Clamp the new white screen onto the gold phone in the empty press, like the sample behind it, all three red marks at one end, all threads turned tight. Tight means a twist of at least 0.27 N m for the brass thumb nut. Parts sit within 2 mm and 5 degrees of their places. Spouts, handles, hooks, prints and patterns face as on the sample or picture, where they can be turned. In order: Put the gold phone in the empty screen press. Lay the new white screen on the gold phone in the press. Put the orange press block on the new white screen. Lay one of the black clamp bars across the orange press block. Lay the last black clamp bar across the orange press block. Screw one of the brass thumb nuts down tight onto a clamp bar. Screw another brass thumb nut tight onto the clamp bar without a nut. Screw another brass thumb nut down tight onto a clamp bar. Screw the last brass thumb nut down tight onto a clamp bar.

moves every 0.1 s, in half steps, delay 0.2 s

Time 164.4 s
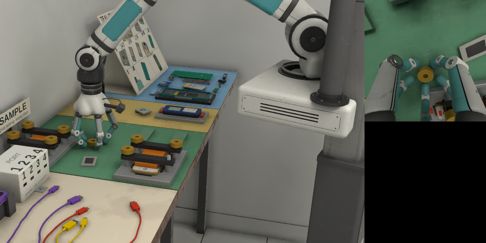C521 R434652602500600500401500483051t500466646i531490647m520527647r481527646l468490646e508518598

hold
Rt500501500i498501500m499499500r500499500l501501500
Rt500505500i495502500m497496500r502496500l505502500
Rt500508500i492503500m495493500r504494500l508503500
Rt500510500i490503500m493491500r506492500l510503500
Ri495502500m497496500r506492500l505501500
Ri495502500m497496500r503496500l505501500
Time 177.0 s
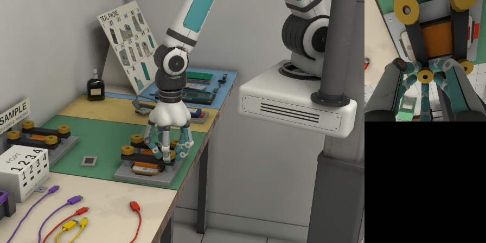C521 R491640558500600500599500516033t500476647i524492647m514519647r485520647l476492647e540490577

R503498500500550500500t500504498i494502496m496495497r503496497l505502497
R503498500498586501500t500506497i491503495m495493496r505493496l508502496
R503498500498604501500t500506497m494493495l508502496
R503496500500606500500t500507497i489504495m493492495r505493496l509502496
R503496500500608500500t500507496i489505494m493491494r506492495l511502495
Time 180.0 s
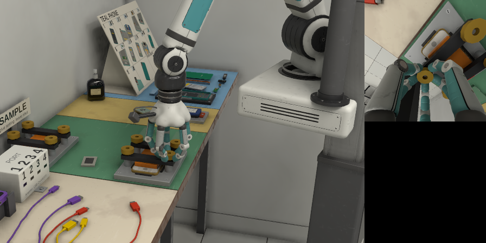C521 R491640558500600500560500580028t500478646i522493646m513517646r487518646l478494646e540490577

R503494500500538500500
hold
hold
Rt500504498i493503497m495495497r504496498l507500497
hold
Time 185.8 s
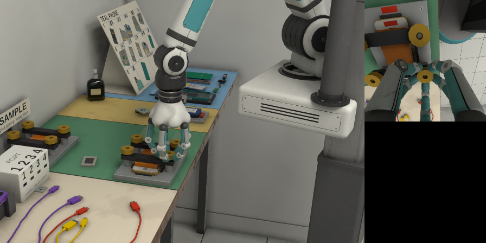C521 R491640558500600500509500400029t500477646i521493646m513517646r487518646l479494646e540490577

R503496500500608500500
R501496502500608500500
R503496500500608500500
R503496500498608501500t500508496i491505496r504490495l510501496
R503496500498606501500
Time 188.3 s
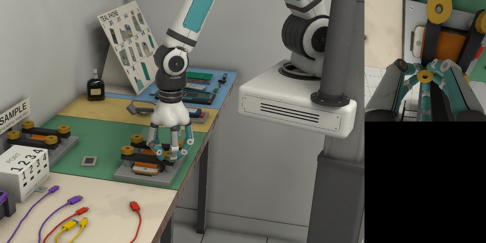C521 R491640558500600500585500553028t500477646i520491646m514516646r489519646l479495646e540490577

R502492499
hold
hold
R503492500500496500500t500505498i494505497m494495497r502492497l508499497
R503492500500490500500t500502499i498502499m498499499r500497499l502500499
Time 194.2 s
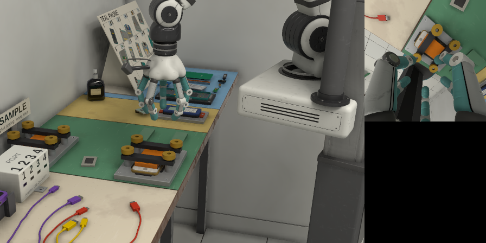C521 R487612565500600500552500586070t500457647i541486646m526535646r475535647l459487647e559481586

hold
hold
hold
hold
hold
R502498503
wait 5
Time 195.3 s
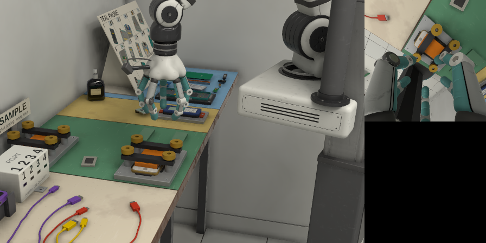C521 R487612565500600500552500586070t500457647i541486646m526535646r475535647l459487647e559481586

hold
hold
hold
hold
hold
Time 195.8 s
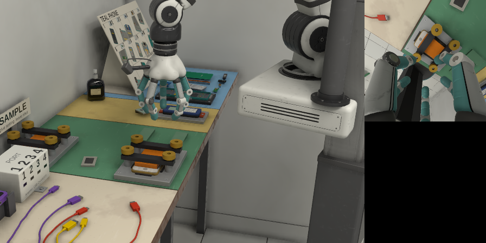C521 R487612565500600500552500586070t500457647i541486646m526535646r475535647l459487647e559481586

done
